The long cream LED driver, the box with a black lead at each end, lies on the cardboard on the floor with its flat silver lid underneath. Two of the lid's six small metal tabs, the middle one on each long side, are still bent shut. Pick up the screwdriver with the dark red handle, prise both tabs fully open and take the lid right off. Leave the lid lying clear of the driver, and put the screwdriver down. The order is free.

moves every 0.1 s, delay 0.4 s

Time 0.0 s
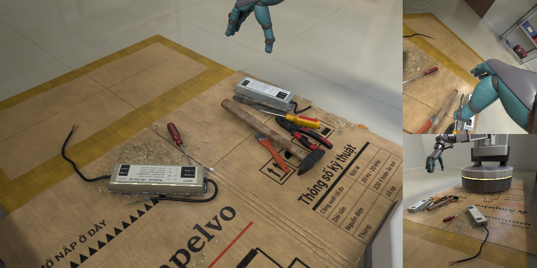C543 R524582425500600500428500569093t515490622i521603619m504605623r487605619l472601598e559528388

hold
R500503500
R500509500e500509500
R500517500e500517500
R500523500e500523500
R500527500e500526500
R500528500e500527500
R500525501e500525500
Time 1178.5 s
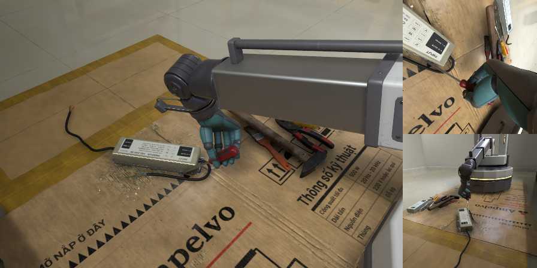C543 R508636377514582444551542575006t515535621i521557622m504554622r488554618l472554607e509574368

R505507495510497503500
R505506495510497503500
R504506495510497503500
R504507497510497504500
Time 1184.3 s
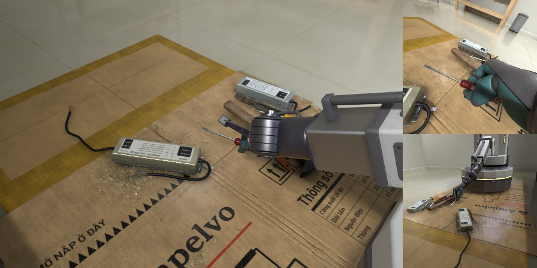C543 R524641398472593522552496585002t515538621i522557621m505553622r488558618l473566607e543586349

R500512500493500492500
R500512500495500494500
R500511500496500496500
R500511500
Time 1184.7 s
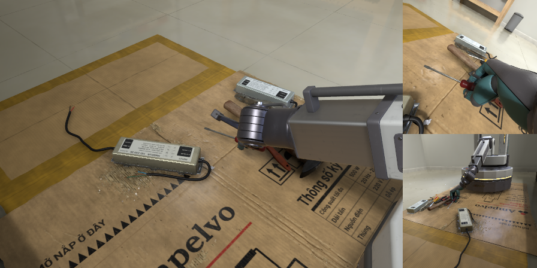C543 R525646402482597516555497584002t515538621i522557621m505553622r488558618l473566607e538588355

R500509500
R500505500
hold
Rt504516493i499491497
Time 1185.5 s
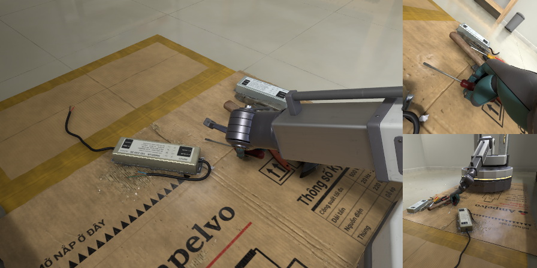C543 R525653401490599508555498584001t516539620i522556621m505553622r488558618l473566607e535592357

hold
hold
hold
hold
R500501500
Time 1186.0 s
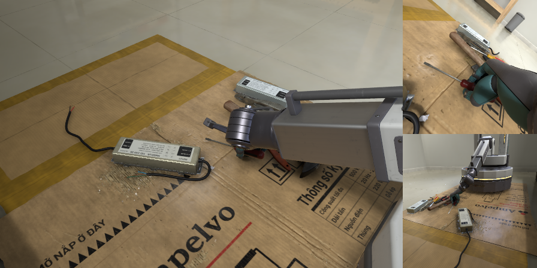C543 R525653401490599508555498584002t516538621i522557622m504553622r488559618l473566607e535592357

hold
R500501500
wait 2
Rt501510496i499494498m500498499r500501500
Rt500503499i500498500m500499500r500501500
Rt500499500i500501500m500501500
Rl500501500
Ri500501500m500501500r500501500l500502500
Rt501500500m500501500l500502500
Rt500498500i500502501m500503500r500503500l500503500
Rr500501500l500501500
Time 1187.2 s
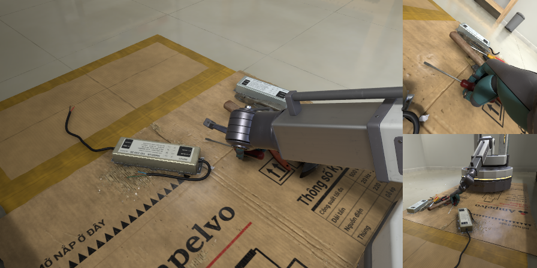C543 R525653401490599508555498584006t516536621i522559622m504554622r488560618l473566607e535592357

Rt500498499
Rr500498500l500498500
Ri500499499l500497500
Ri500499500l500497500
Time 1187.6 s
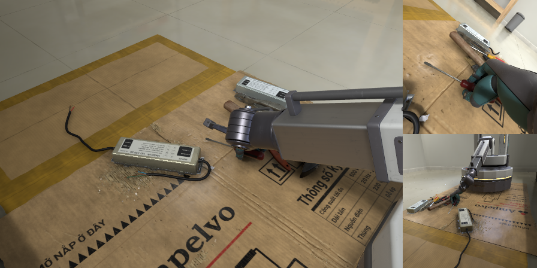C543 R525653401490599508555498584010t516534621i522561622m504557622r488562618l473569607e535592357

Rt501501500m500499499l500497500
Rt499498501i499503500m500505500r500503501l500499500
Rt499500500i499502500m500501500r500501501l500497500
Rt499503500i499500500m500499500r500499501l500495500
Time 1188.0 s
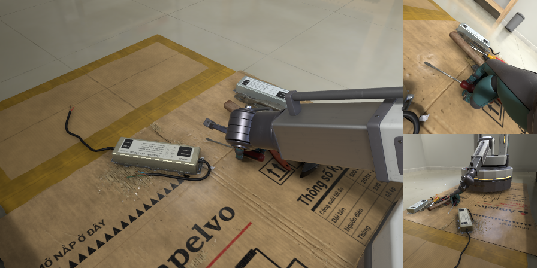C543 R525653401490599508555498584011t516533620i522560622m504558622r488560618l473567607e535592357

Rt500503500i500499500m500498500r500499500l500498500
Rt500500501i500502500m500502500r500503500l500502500
Rt499497501i500503500m500505500r500505500l500505500
Rm500505500l500505500
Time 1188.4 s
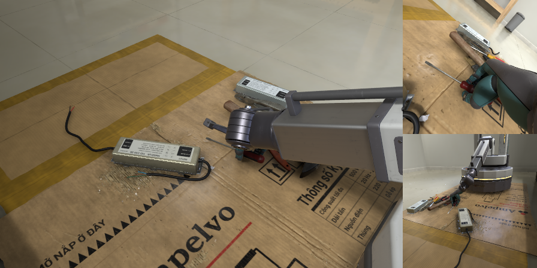C543 R525653401490599508555498584014t516532621i521562623m504560623r488561619l473563607e535592357

Rm500504500
Rr500501500
R500501500m500501500
Rt500499500i500502500r500501500
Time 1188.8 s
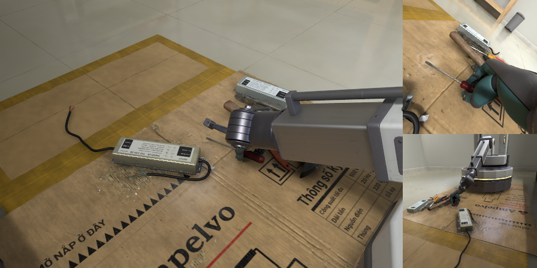C543 R525653401490599508555498584019t515530622i521564623m504565623r488565619l473566607e535592357

Rt500498500i500503500m500501500r500503500l500502500
hold
Rm500501500
hold
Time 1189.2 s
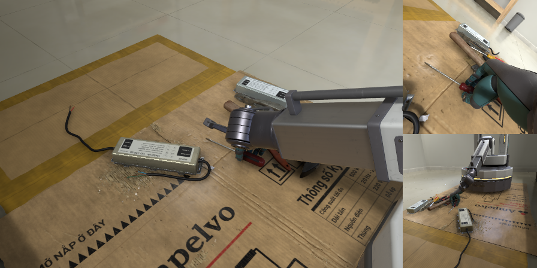C543 R525653401490599508555498584021t515530622i521565623m504566623r488566619l473568607e535592357

hold
Rt500498500i500501500m500501500r500501500l499501500
Rt500495500i500505500m500505500r500504500l500502500
Rt500492500i500508500m500508500r500508500l500508500
Rt500491500i500509500m500509500r500509500l500509499
hold
Rl500504499
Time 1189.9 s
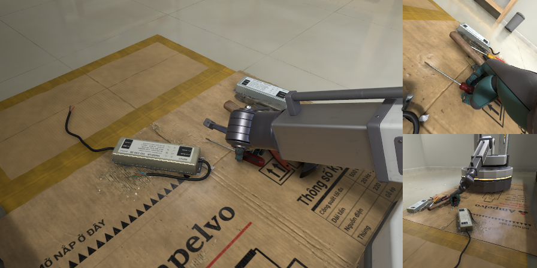C543 R525653401490599508555498584026t515527622i521568623m504568623r488569619l473570607e535592357

hold
Rl500501500
hold
hold
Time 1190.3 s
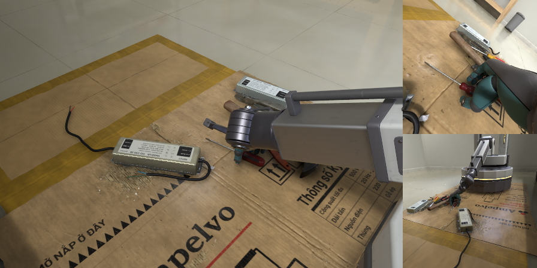C543 R525653401490599508555498584044t515518622i521577623m504577623r487578619l473579607e535592357

R500499500
R500493500
R500487500
R500483500
R499483501
R496482503500499500500
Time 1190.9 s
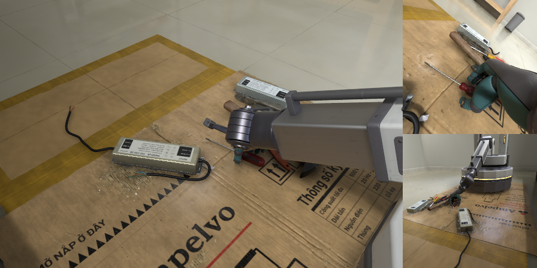C543 R525652401490599508555498584045t515517622i521578623m504578623r487578619l473580607e535591357

R492483506500498499500
R485488512499495499500
R478493518499493499500
R475496522499493499500
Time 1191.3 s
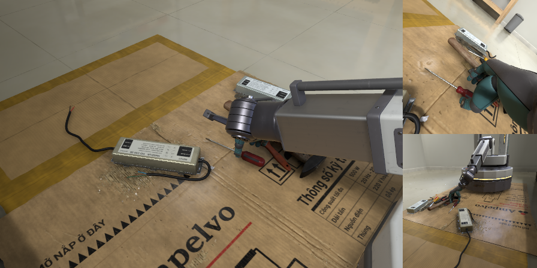C543 R524644402490599508554498584045t515517622i521578623m504578623r487578619l473580607e535585358

R474497522499493499500
R474497522499492499500
R474497521499492499500
R474497521499492499500
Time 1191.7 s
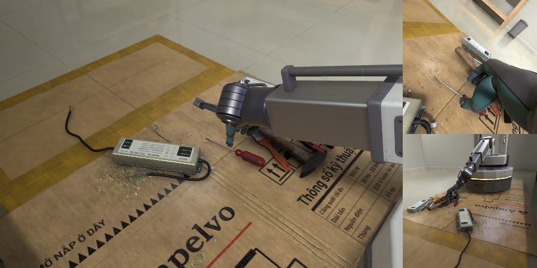C543 R516641408491599506547499588045t515517622i521578623m504578623r487578619l473580607e529582364

R474497522500492499500
R474497522500493499500
R475497521499493499500
R476497520499493499500
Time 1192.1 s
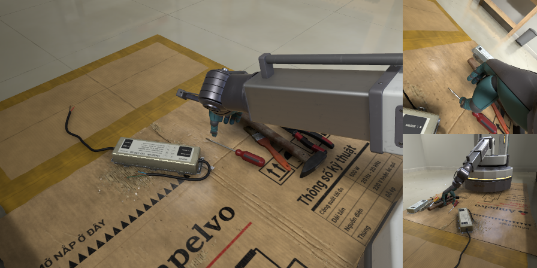C543 R506639417493600503537500593045t515517622i521578623m504578623r487578619l473580607e520581373

R478497518499493499500
R483498513499495499500
R489499508500497500500
R495500504
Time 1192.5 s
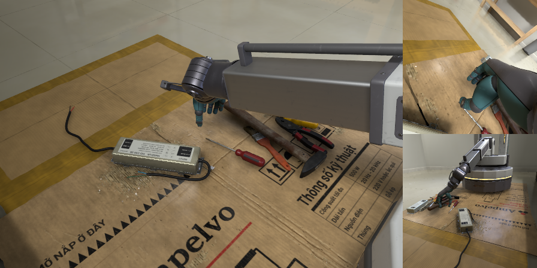C543 R495638426494600502527500596045t515517622i521578623m504578623r487578619l473580607e512580382

R499500501500499500500
hold
R500500500
hold
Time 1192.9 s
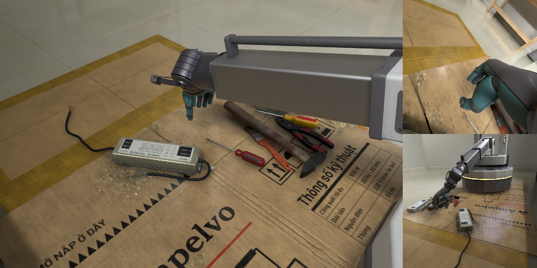C543 R490638430495600501522500598045t515517622i521578623m504578623r487578619l473580607e508580386

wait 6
R501500500500498500500
R503501500500494500500
R506502500500490500500
R507502501501486499500
R508503501501483499500
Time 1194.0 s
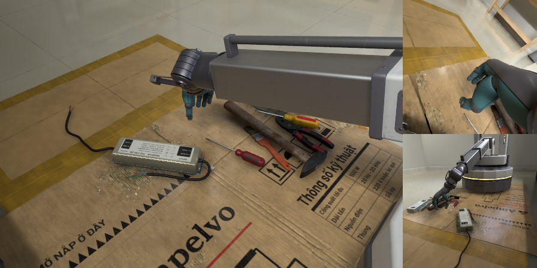C543 R490638430495600500521501598045t515517622i521578623m504578623r487578619l473580607e508580386

R509503501500482500500
R510503500500481500500
R510503500500481499500
R509503500500481499500
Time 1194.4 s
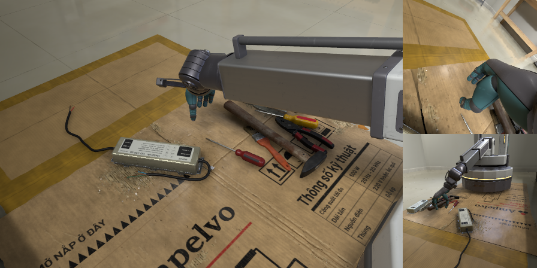C543 R492638430496600501505500600045t515517622i521578623m504578623r487578619l473580607e515581386

R509503501500481500500
R510503501500481500500
R510504500500481499500
R510504500500480499500
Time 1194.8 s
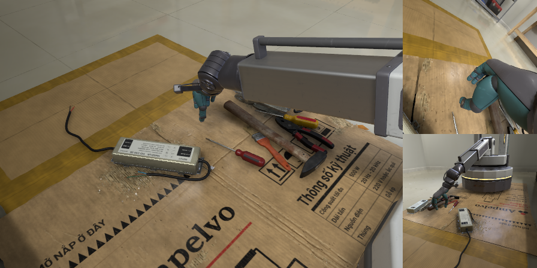C543 R496640430498600500478500597045t515517622i521578623m504578623r487578619l473580607e525581387

R509504501500480499500
R510503501500481499500
R510503501500481499500
R509503500500481500500
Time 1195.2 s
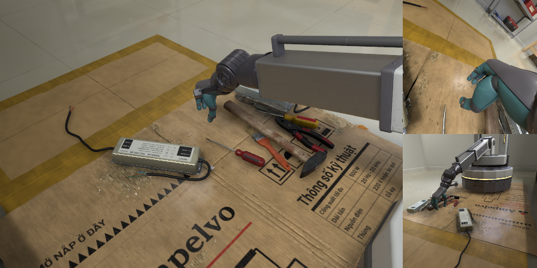C543 R500641430498600499452500588045t515517622i521578623m504578623r487578619l473580607e534582391

R508503501500482500500
R507502501500486500500
R505501501501490500500
R503501500500493500500
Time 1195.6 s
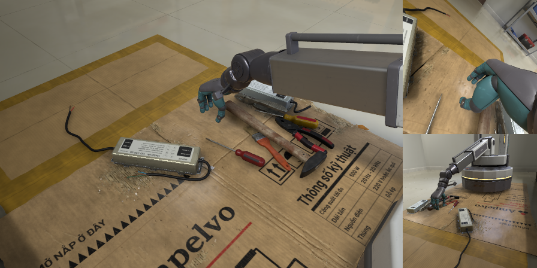C543 R504642430500600499430501571045t515517622i521578623m504578623r487578619l473580607e541583396

R502501500500495499500
hold
R501500500500499500500
hold
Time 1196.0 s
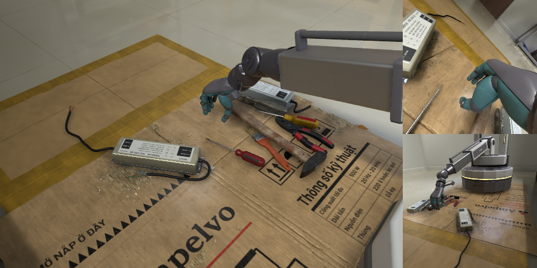C543 R507643431500600500418500557045t515517622i521578623m504578623r487578619l473580607e545584399

hold
hold
hold
hold
